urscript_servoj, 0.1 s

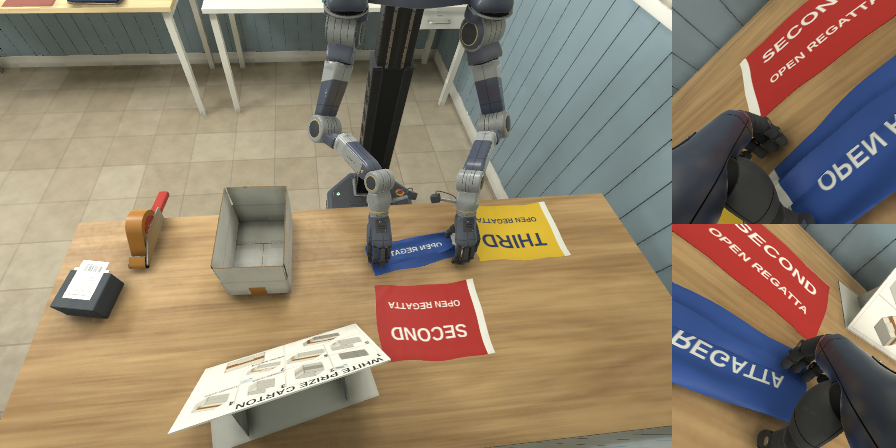R joints 19 34 -52 70 7 -59 32, 596 -104 816, 0 0 -100, 100 3 0, 74, tips 15 4 124, 21 92 125, 4 96 124, -13 90 122, -28 91 108. L joints 27 39 -64 69 12 -58 39, 604 134 815, 0 0 -100, -100 -3 0, 78, tips 16 3 123, 21 -90 126, 4 -90 125, -13 -90 122, -27 -90 109. Torso joints 630. Base. Camera 1090 -307 1745, -54 6 -84, 5 100 3
servoj([0.3285, 0.5848, -0.8998, 1.2262, 0.1240, -1.0367, 0.5554]) # right
rq_move(57) # right
set_thumb([0.015, 0.004, 0.124]) # right
set_index([0.021, 0.092, 0.125]) # right
set_middle([0.004, 0.096, 0.124]) # right
set_ring([-0.013, 0.090, 0.122]) # right
set_little([-0.028, 0.091, 0.108]) # right
servoj([0.4663, 0.6797, -1.1154, 1.2112, 0.2141, -1.0201, 0.6745]) # left
rq_move(47) # left
set_thumb([0.016, 0.003, 0.123]) # left
set_index([0.021, -0.090, 0.126]) # left
set_middle([0.004, -0.090, 0.125]) # left
set_ring([-0.013, -0.090, 0.122]) # left
set_little([-0.027, -0.090, 0.109]) # left
set_torso([0.630])
set_base([0.000, 0.000, 0.0000])

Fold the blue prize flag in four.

servoj([0.3177, 0.5981, -0.8949, 1.2017, 0.1332, -1.0265, 0.5556]) # right
rq_move(29) # right
set_thumb([0.015, -0.002, 0.124]) # right
set_index([0.021, 0.099, 0.125]) # right
set_middle([0.004, 0.102, 0.124]) # right
set_ring([-0.013, 0.095, 0.122]) # right
set_little([-0.028, 0.096, 0.107]) # right
servoj([0.4544, 0.6906, -1.1087, 1.1905, 0.2210, -1.0101, 0.6729]) # left
rq_move(25) # left
set_thumb([0.015, 0.007, 0.123]) # left
set_index([0.021, -0.095, 0.125]) # left
set_middle([0.004, -0.095, 0.125]) # left
set_ring([-0.013, -0.095, 0.122]) # left
set_little([-0.027, -0.096, 0.106]) # left
set_base([0.000, 0.000, -0.0001])
